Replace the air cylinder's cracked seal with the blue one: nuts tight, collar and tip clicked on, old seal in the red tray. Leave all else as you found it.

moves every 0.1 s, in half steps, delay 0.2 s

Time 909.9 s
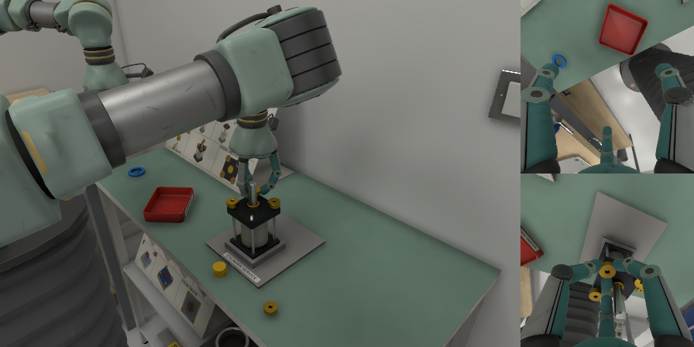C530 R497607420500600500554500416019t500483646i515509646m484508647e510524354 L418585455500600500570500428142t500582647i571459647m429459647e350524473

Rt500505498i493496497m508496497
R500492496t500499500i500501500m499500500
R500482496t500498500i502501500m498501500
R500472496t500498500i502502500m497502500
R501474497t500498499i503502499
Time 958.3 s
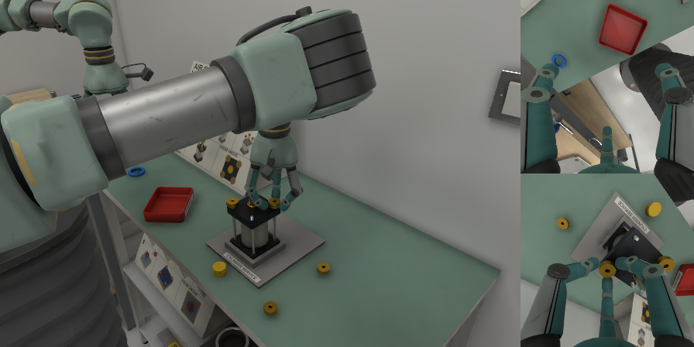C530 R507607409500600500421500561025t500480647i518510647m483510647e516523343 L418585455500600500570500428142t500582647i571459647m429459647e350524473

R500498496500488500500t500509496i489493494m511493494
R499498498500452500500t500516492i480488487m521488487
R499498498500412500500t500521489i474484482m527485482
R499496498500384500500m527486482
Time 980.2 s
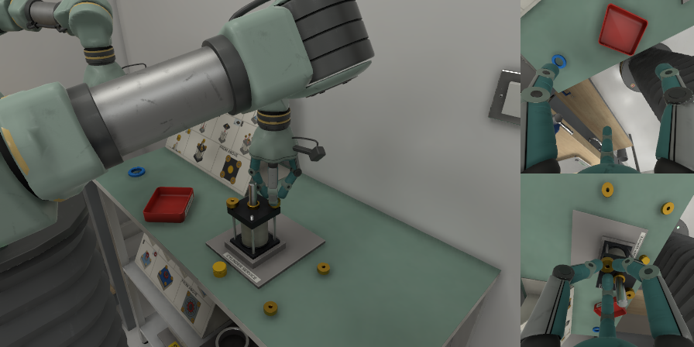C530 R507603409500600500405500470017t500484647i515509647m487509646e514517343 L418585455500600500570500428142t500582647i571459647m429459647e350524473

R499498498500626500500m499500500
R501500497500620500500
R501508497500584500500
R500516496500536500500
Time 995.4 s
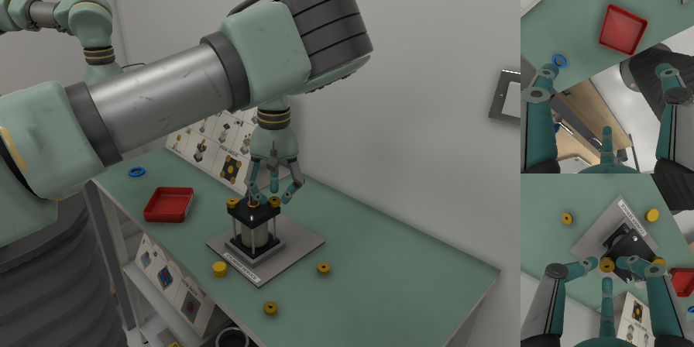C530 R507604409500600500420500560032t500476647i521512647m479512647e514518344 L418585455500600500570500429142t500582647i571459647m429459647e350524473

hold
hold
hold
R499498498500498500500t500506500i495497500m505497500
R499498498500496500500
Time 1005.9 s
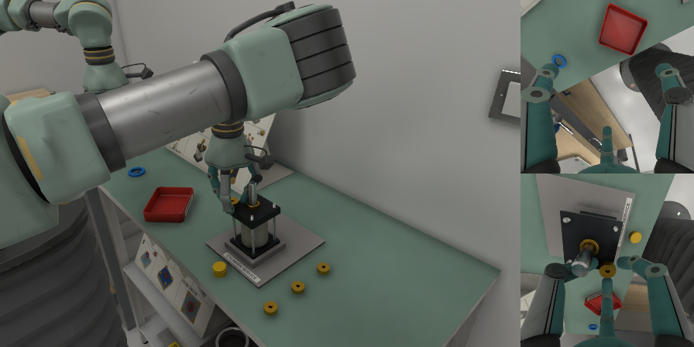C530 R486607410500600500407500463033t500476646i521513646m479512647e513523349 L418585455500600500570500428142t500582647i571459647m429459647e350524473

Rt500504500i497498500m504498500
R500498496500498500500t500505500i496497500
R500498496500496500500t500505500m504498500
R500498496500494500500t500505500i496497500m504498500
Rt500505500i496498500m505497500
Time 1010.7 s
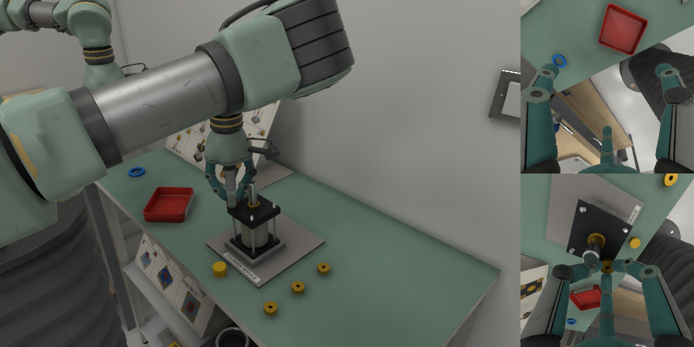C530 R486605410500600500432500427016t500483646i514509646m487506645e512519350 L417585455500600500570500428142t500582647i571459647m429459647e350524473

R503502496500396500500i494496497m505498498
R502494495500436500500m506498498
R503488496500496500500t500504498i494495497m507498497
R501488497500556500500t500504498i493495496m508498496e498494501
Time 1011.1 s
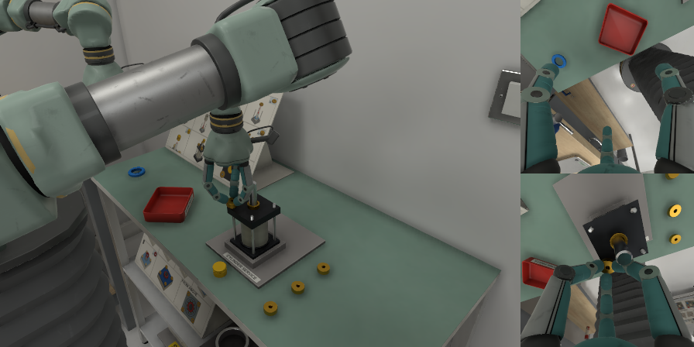C530 R486605410500600500494500400013t500487645i513508645m486506645e511518350 L417585455500600500570500428142t500582647i571459647m429459647e350524473

R501490497499600498500m508497496
R500494496499620498500t500501500i497498499m504498498
R498498496500626500500t500493503i507504504m494504504
R498498496502626499500
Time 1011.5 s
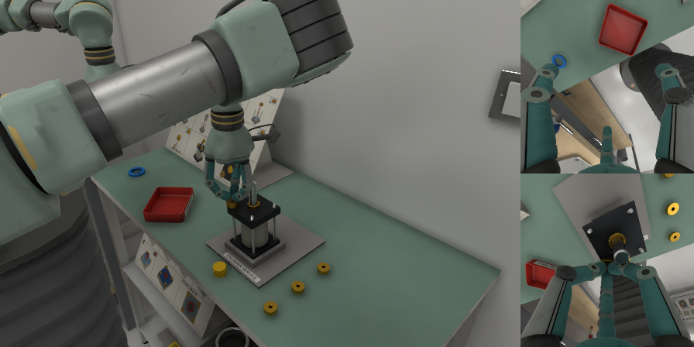C530 R486604410500600499461499408001t500491643i507504642m493504642e511517350 L418585455500600500570500428142t500582647i571459647m429459647e350524473

R501504497500604500500m494504503
R500512496500562500500
R501516497500502500500
R499510498500442500500
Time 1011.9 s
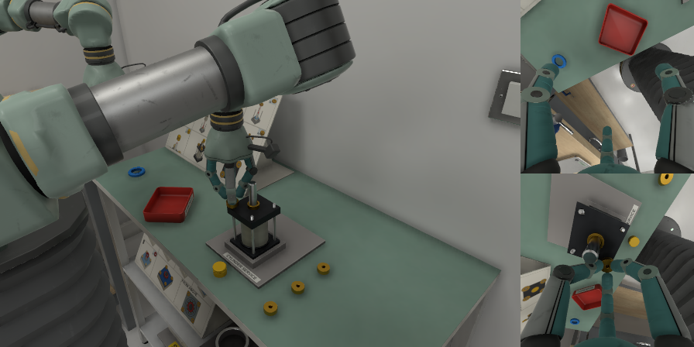C530 R486604410500600500411500455016t500484646i514508646m486508646e512520349 L418585455500600500570500428142t500582647i571459647m429459647e350524473

R500508496500398500500m499500501
R500508496500378500500m499501502
R500508496500372500500i501499501m499502502
R500508496500370500500
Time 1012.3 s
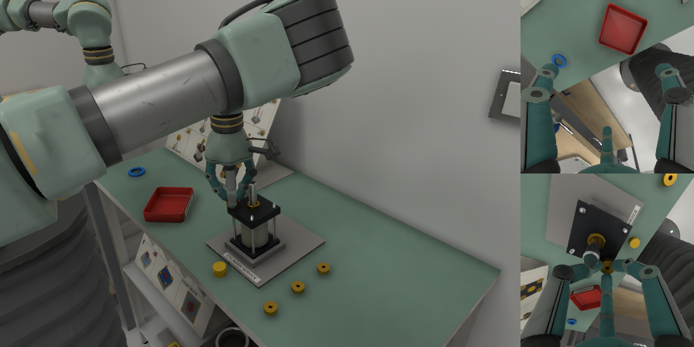C530 R486605410500600500431500427016t500483647i514509646m486507645e512519350 L417585455500600500570500429142t500582647i571459647m429459647e350524473

R502502495500394500500m499503502
R503492496500436500500m498503503
R501488497500496500500i501499501m498504503
R501490497500556500500
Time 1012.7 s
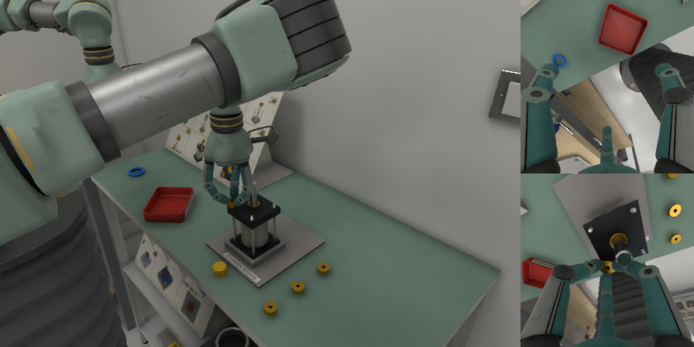C530 R486605410500600500494500400016t500483647i514509646m486507646e511517350 L417585455500600500570500428142t500582647i571459647m429459647e350524473

R498492496500598500500m500501500e500500500
R497496495499618498500i499500499m501499498e501506502
R498496496499624498500m501498498
R498498496499626498500
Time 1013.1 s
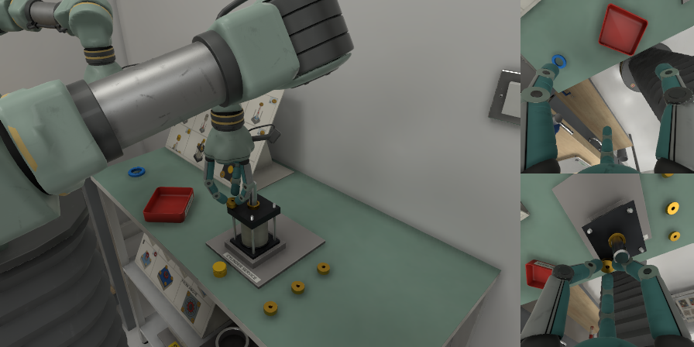C530 R486604410499600500461500408019t500483647i515508647m485510648e511517350 L418585455500600500570500428142t500582647i571459647m429459647e350524473

R501504497500604500500
R501512497500564500500
R501516497502502499500
R501510497502442499500
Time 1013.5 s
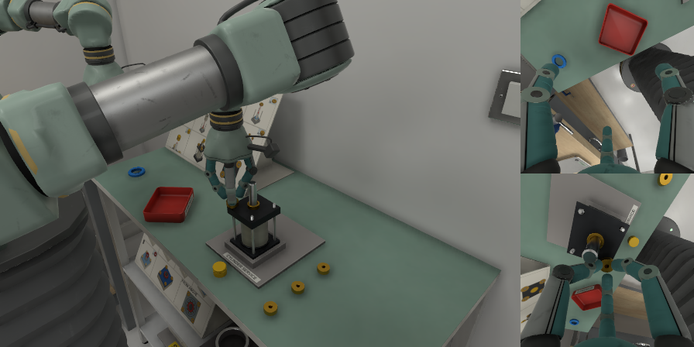C530 R486604410500600500411500454017t500483647i514508646m486508646e512520349 L418585455500600500570500428142t500582647i571459647m429459647e350524473

R500508496500398500500
R500508496500378500500i501500501
R501506497500372500500m500501501
R501506497500370500500
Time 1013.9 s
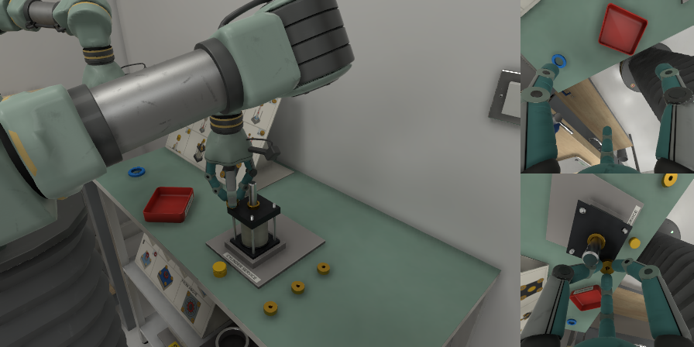C530 R486605410500600500431500427017t500483647i514509646m485507646e512519350 L417585455500600500570500429142t500582647i571459647m429459647e350524473

R500502496500394500500m500502501
R500492496500436500500t500501500i501499501m500502502
R500486496500496500500
R500488496500556500500i501498500e498496501
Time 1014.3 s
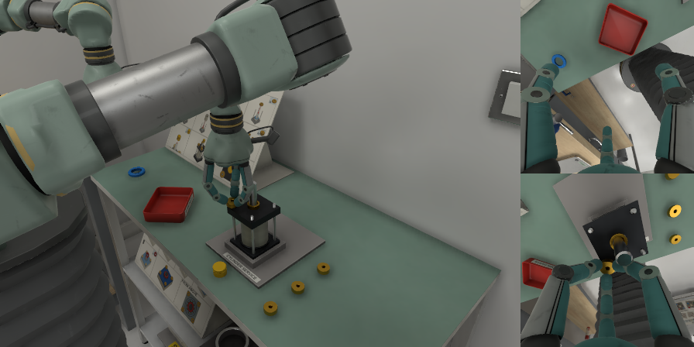C530 R486605410500600500494500400018t500483647i514509647m485507646e511517350 L417585455500600500570500428142t500582647i571459647m429459647e350524473

R500492496500598500500i500499500m501500500e500500500
R498496496500618500500m501499499
R498496496500624500500
R499498498500626500500
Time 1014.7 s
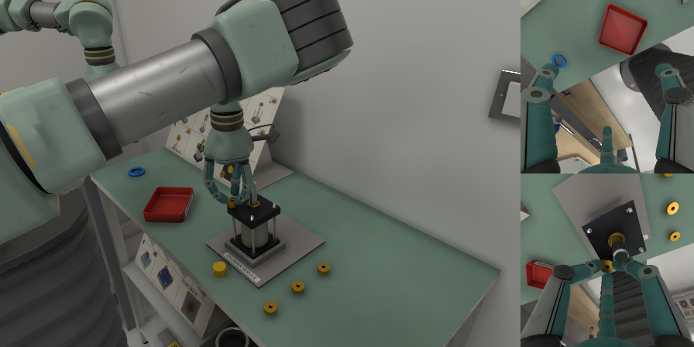C530 R486604410500600500461500408017t500484647i515508647m485509648e511516350 L418585455500600500570500428142t500582647i571459647m429459647e350524473

R501504497500604500500
R501512497500562500500
R500516496500502500500
R499510498500442500500
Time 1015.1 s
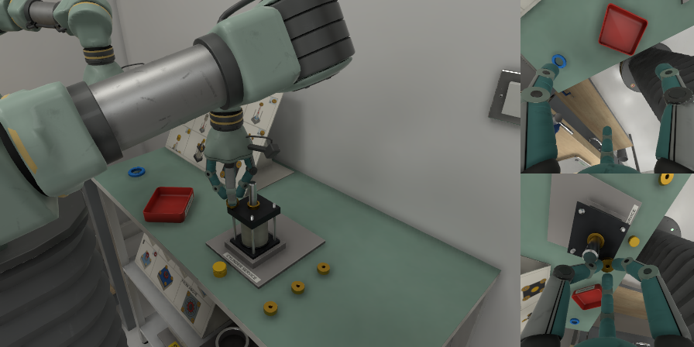C530 R486604410500600500411500454017t500484647i515508647m486508647e512519349 L418585455500600500570500428142t500582647i571459647m429459647e350524473

R500508496500400500500t500499500i499501499m499500500
R501508497500378500500m499501501
R500508496500372500500
R500508496500370500500i499499500
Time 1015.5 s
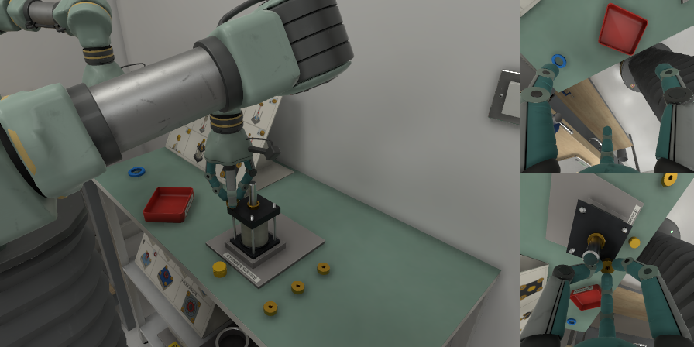C530 R486605410500600500431500427017t500483647i515509647m486507646e511518350 L417585455500600500570500429142t500582647i571459647m429459647e350524473

R502502495500394500500m499503502
R502492495500434500500
R503486496499496498500t500501500i499498500
R500488496499556498500m500503501
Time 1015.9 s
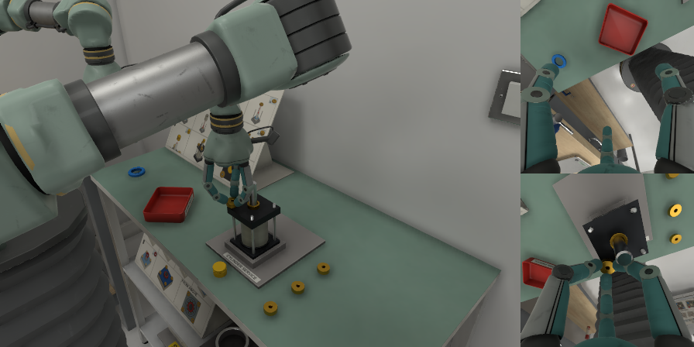C530 R486605410500600500494500400017t500483647i514509647m486507646e511517350 L417585455500600500570500429142t500582647i571459647m429459647e350524473

R498492496500598500500m500501500e499502503
R498496496500618500500i501500500m500499499
R498496496500626500500
R499498498500628500500
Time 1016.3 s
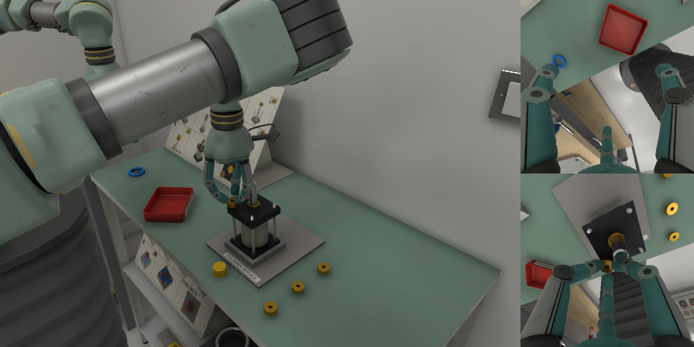C530 R486604410500600500461500408017t500484647i514508647m485510647e511516350 L418585455500600500570500428142t500582647i571459647m429459647e350524473

R501504497500604500500
R501514497500562500500
R501516497500502500500
R498510496500442500500
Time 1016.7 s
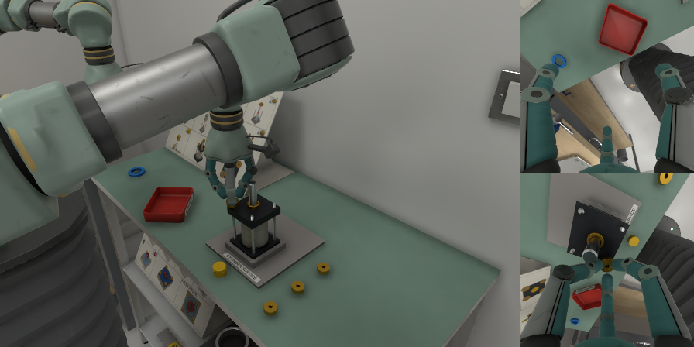C530 R486604410500600500411500455017t500484647i515508647m485508646e512519349 L418585455500600500570500428142t500582647i571459647m429459647e350524473

R498508496500398500500
R500506496500378500500
R500506496500372500500m501501501
R500506496500370500500
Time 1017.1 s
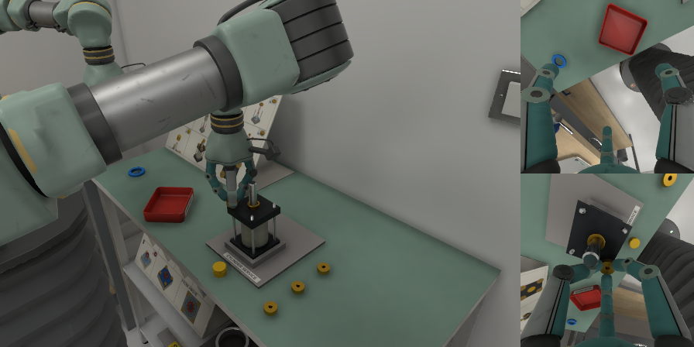C530 R486605410500600500431500427017t500483647i515508646m485507646e511518350 L417585455500600500570500429142t500582647i571459647m429459647e350524473

R500506496500394500500
R500506496500434500500i500500501m501502501
hold
hold
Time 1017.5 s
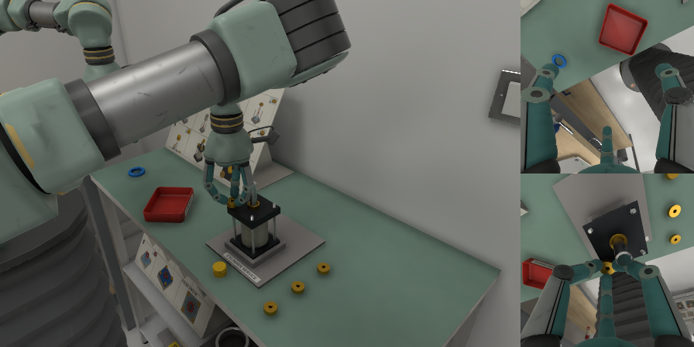C530 R486605410500600500494500400017t500483647i515508646m485507646e511517350 L417585455500600500570500429142t500582647i571459647m429459647e350524473

Ri499500500
hold
R500502496
R500492496i500499500m502503501
R500486496500522500500
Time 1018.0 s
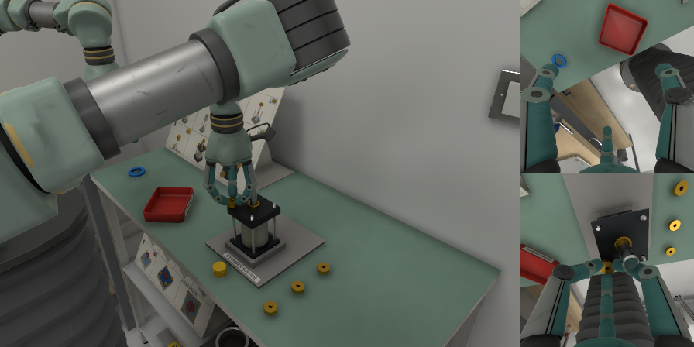C530 R486605410500600500501500400017t500483647i514509647m485507647e511517350 L417585455500600500570500428142t500582647i571459647m429459647e350524473

R500488496500564500500e498494501
R498492496500600500500m501500500
R498496496500620500500m499498499
R498498496500624500500
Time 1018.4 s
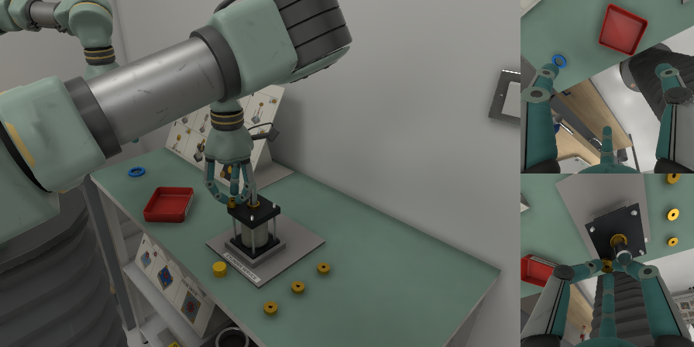C530 R486604410500600500470500405017t500484647i514508647m487510647e511515350 L418585455500600500570500428142t500582647i571459647m429459647e350523473

R501498497499626498500
R501504497499604498500
R501512497500562500500
R498516496500502500500
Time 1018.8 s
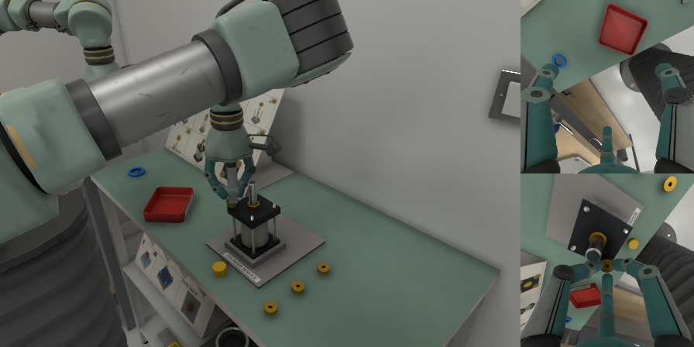C530 R486604410500600500413500450017t500484647i514508647m486508647e511517350 L418585455500600500570500428142t500582647i571459647m429459647e350524473

R498510496500442500500
R500508496500400500500
R500508496500378500500
R501508497500372500500
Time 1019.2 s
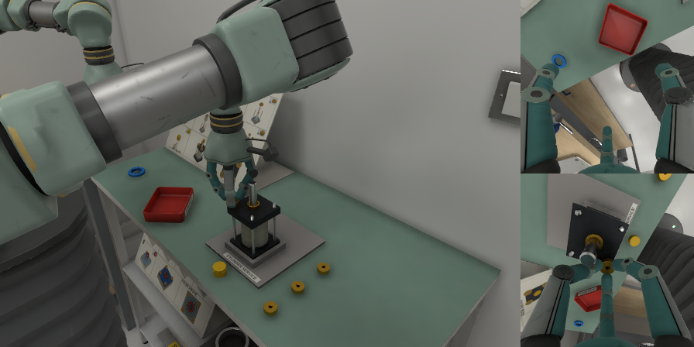C530 R486605410500600500425500434016t500483647i514508647m486507646e511518350 L417585455500600500570500429142t500582647i571459647m429459647e350524473

R500508496500370500500m500502502
R500502496500394500500
R500492496500434500500
R500488496500494500500m499502501
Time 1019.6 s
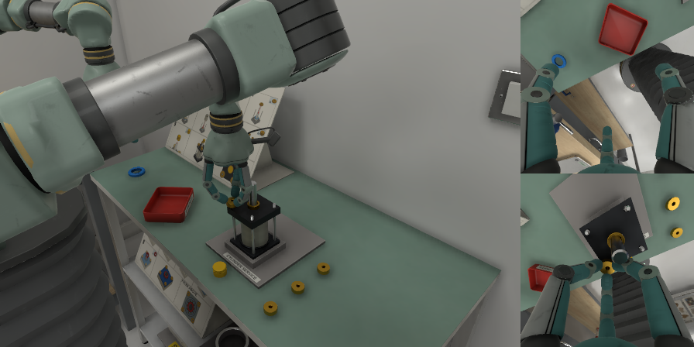C530 R486605410500600500489500401017t500483647i514509647m486507646e511516350 L417585455500600500570500428142t500582647i571459647m429459647e350524473

R500490496500556500500
R500492496500600500500m500501500e500502500
R500496496500620500500m500500499e499504503
R499496498500624500500
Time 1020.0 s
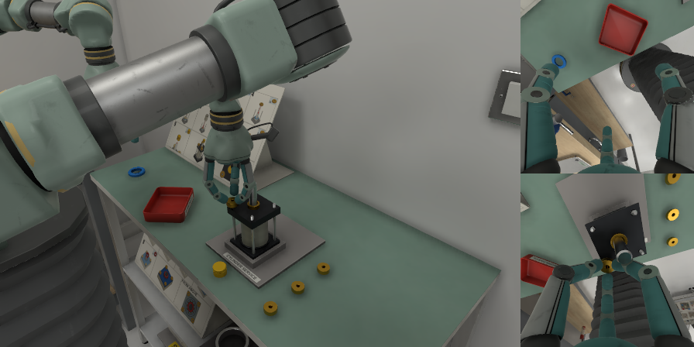C530 R486604410500600500470500405017t500484647i514508647m485509647e511516350 L418585455500600500570500428142t500582647i571459647m429459647e350524473

R499496498500626500500
R499502498500604500500m500499500
R500514496500562500500
R500518496500502500500
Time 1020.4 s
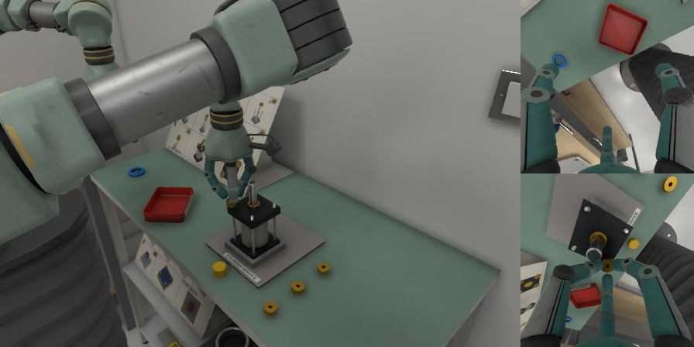C530 R486604410500600500413500450017t500484647i514508647m485509646e511517350 L417585455500600500570500428142t500582647i571459647m429459647e350524473

R501512497500442500500
R500508496500398500500
R501506497500378500500
R501506497500372500500m501501500
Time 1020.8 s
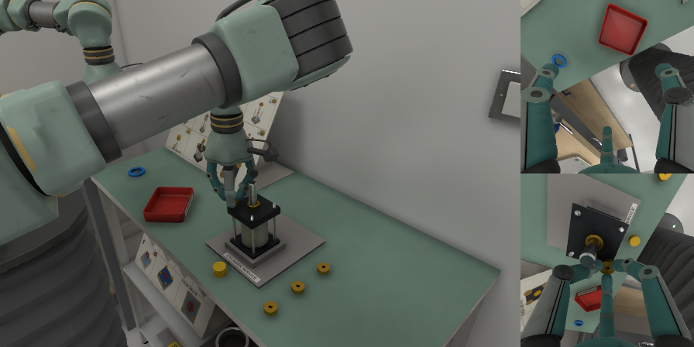C530 R486605410500600500425500434017t500484646i514509646m485508646e511517350 L417585455500600500570500429142t500582647i571459647m429459647e350524473

R501506497500370500500t500499500
R500502496500394500500i501499500
R500490496500434500500
R500486496500496500500i502498500
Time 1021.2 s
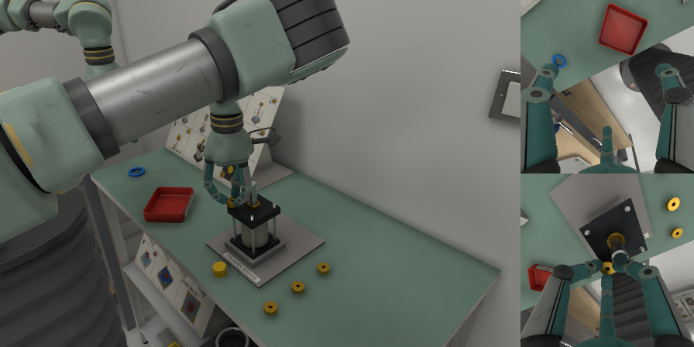C530 R486605410500600500489500401017t500483646i513509646m485508646e510516351 L417585455500600500570500428142t500582647i571459647m429459647e350524473

R501488497500556500500m502501500
R498492496500600500500t500501500i500500501m501500500
R498496496500618500500i499501500e501506502
R498496496500624500500
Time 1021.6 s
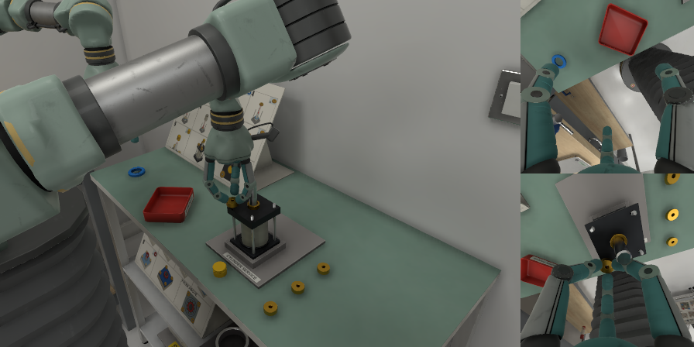C530 R486604410500600500470500405017t500483646i515508647m486509646e511516350 L418585455500600500570500428142t500582647i571459647m429459647e350524473

R499498498500626500500m499500500
R499504498500604500500
R500514496500562500500
R500516496500502500500
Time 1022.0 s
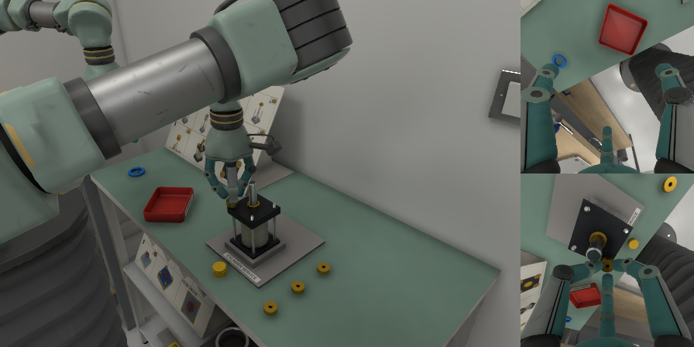C530 R486604410500600500414500450017t500484646i514508646m486509646e511517350 L417585455500600500570500428142t500582647i571459647m429459647e350524473

R501510497500442500500
R501508497500400500500
R501506497500378500500i501499501
R500506496500372500500m501500501
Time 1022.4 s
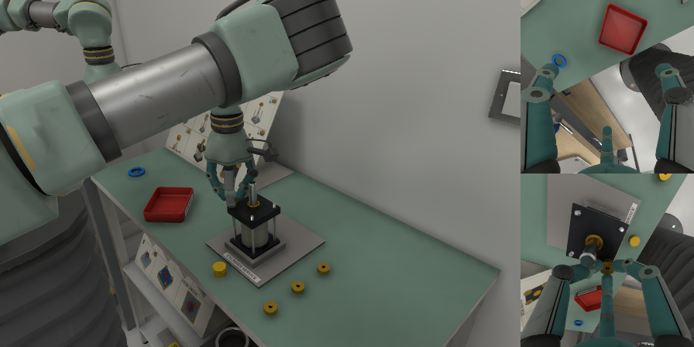C530 R486605410500600500425500434017t500484646i513509646m485508646e511517350 L417585455500600500570500429142t500582647i571459647m429459647e350524473

R500506496500370500500t500499501i502499501
R500500496500394500500
R500492496500434500500
R500488496500494500500i502499501
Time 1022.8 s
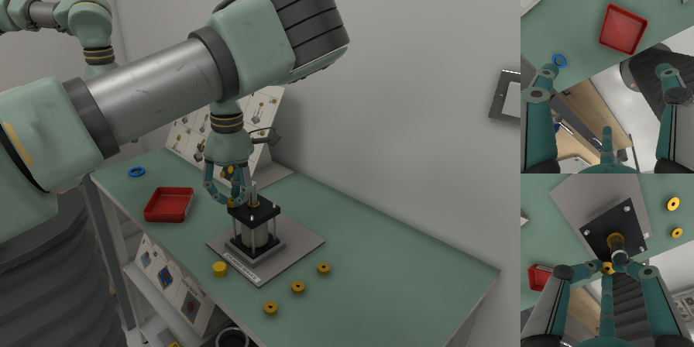C530 R486605410500600500489500401017t500483647i514509646m485508647e510516350 L417585455500600500570500429142t500582647i571459647m429459647e350524473

R498488496500556500500m502500500
R499490498500600500500i499500500e500500500
R498494496500620500500m500500499
R501496497500624500500t500501499
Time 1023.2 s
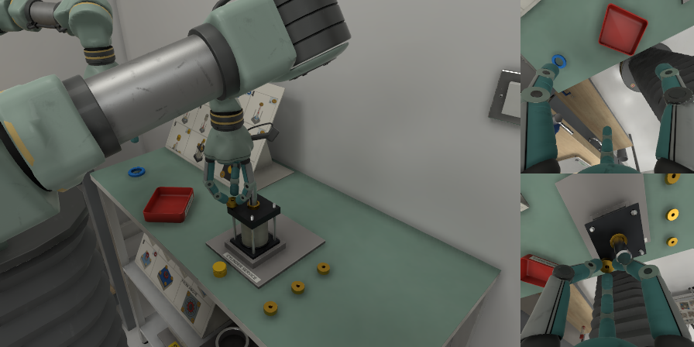C530 R486604410500600500470500405018t500483647i516508647m486508647e510515350 L418585455500600500570500428142t500582647i571459647m429459647e350524473

R498498496500626500500
R501504497499604498500
R501514497499562498500
R499518498500502500500
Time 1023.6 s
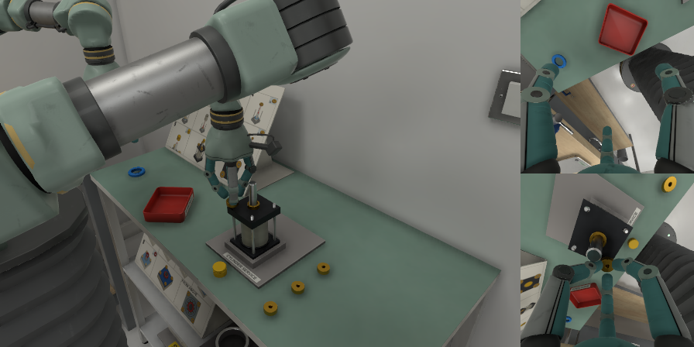C530 R486604410500600500413500450017t500484646i515508647m486508646e511516350 L418585455500600500570500428142t500582647i571459647m429459647e350524473

R498512496500442500500
R500508496500400500500
R500508496500378500500m499502502
R501508497500372500500
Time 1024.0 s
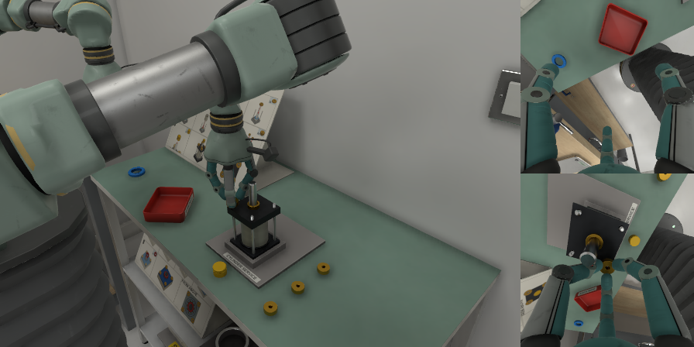C530 R486605410500600500425500434017t500483646i515509647m486507645e511517350 L417585455500600500570500429142t500582647i571459647m429459647e350524473

R500508496500370500500i499499499
R500502496500394500500m499503502
R502492495500434500500t500500501
R502488495500494500500e497490499
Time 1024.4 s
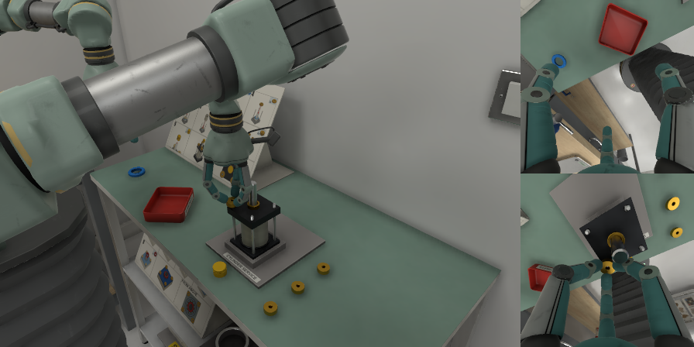C530 R486605410500600500489500401017t500483646i514509646m486507646e510516351 L417585455500600500570500428142t500582647i571459647m429459647e350524473

R500488496500556500500m499503502e498494501
R498492496500600500500m500501500
R498494496500620500500t500500499m501499499
R498498496500624500500i500500501
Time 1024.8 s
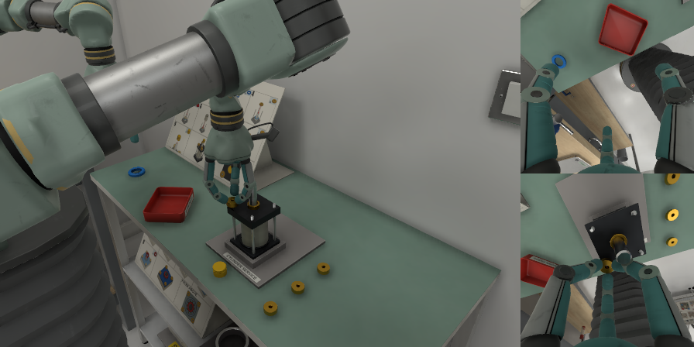C530 R486603410500600500470500405018t500483647i514508646m485510648e510514350 L418585455500600500570500428142t500582647i571459647m429459647e350524473

R501498497500626500500
R501498497500604500500
R501498497500562500500
hold
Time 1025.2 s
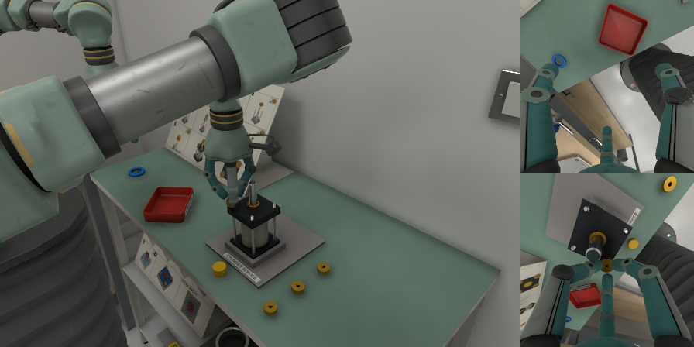C530 R486604410500600500413500450017t500483646i514508647m486509647e511516350 L418585455500600500570500428142t500582647i571459647m429459647e350524473

R498498496500506500500
hold
hold
hold
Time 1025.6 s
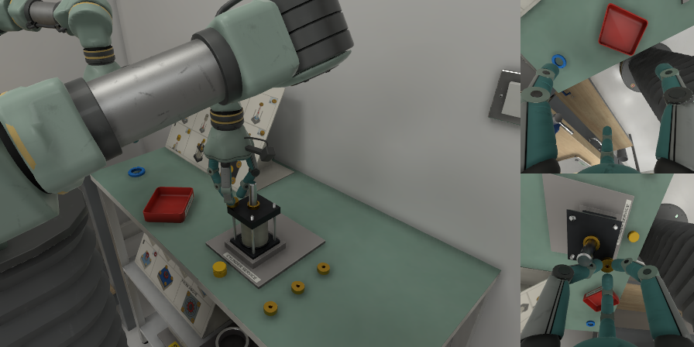C530 R486604410500600500408500460017t500483646i514508647m486509647e511516350 L417585455500600500570500428142t500582647i571459647m429459647e350524473

R501508497
R501516497500492500500
R501516497500456500500
R501508497502416499500
R501506497502386499500
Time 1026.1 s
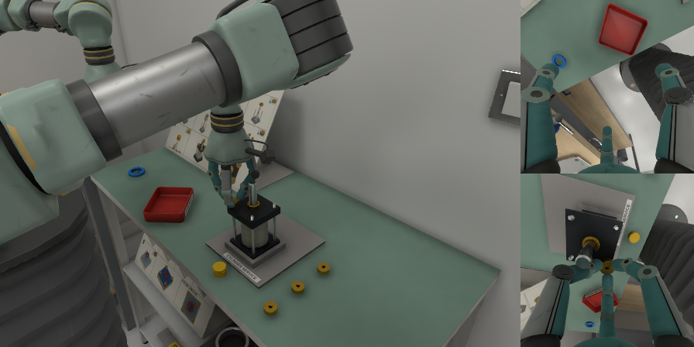C530 R486605410500600500412499453017t500483646i514509647m486508646e511517350 L417585455500600500570500428142t500582647i571459647m429459647e350524473

R501506497500376500500i501499500
R501506497500372500500t500500501e493494508
R500506496500378500500m500501501
R500496496500414500500
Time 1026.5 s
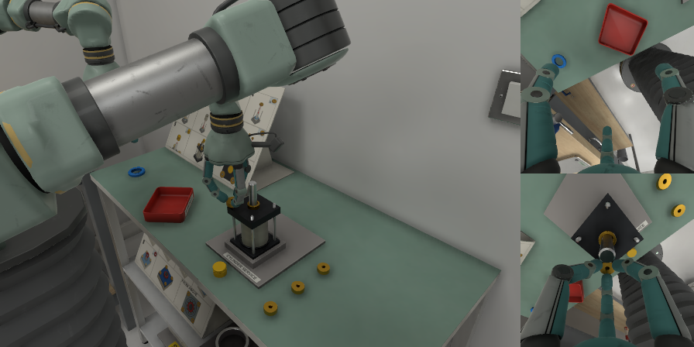C530 R486605410500600500464500407017t500483646i514509647m486508646e510516351 L417585455500600500570500428142t500582647i571459647m429459647e350524473

R500488496500464500500i501498500
R500488496500530500500t500501500
R501490497500580500500
R498494496500612500500i499500500
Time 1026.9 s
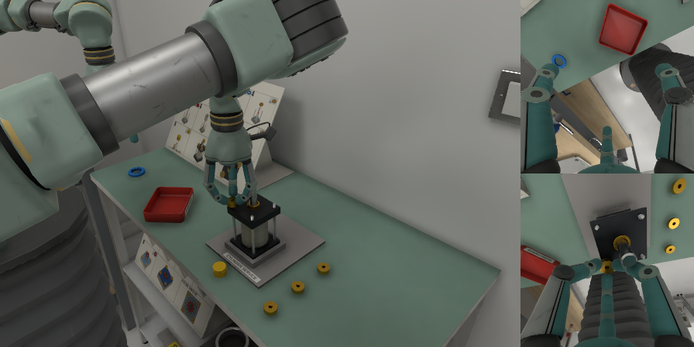C530 R486604410500600500493500400018t500483647i515508647m485509647e510514350 L418585455500600500570500428142t500582647i571459647m429459647e350524473

R498496496500624500500
R498496496500626500500
R501498497499620498500
R501508497499584498500e499510507
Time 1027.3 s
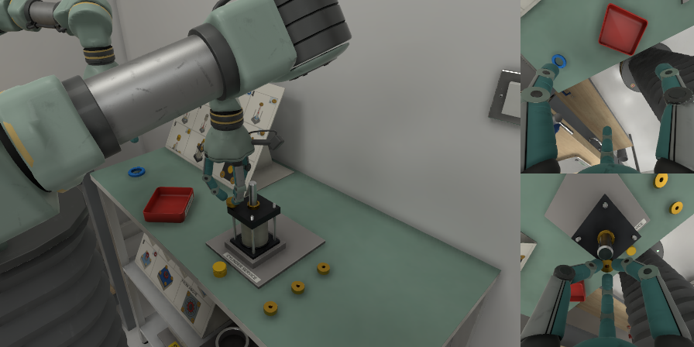C530 R486603410500600500429500429017t500484647i514508647m486509647e511516350 L417585455500600500570500428142t500582647i571459647m429459647e350524473

R499516498500536500500e499512507
R498516496500470500500e497508508
R498510496500418500500i500501500e498504505
R500508496500384500500e497500506
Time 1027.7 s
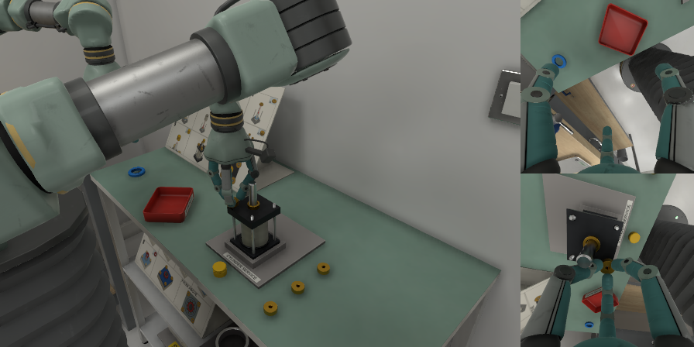C530 R486605410500600500411500454016t500484647i514508647m486508647e511516350 L417585455500600500570500428142t500582647i571459647m429459647e350524473

R501508497500374500500t500500499e497500506
R501508497500370500500m500501500e497500506
R500504496500378500500e497500506
R500496496500414500500m501501500
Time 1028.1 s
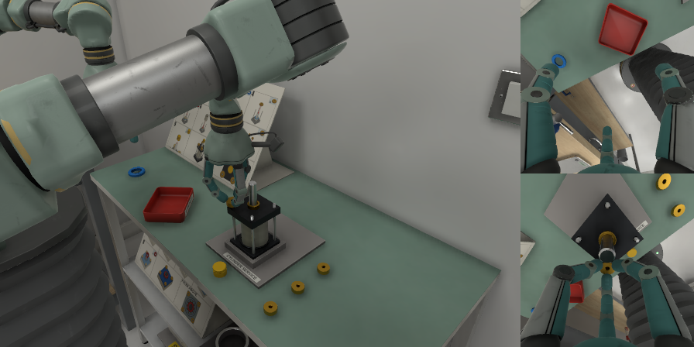C530 R486605410500600500464500407017t500483646i514509646m485508647e510515351 L417585455500600500570500428142t500582647i571459647m429459647e350524473

R500488496500462500500i501499501
R500486496500528500500
R500488496500580500500
R500494496500612500500
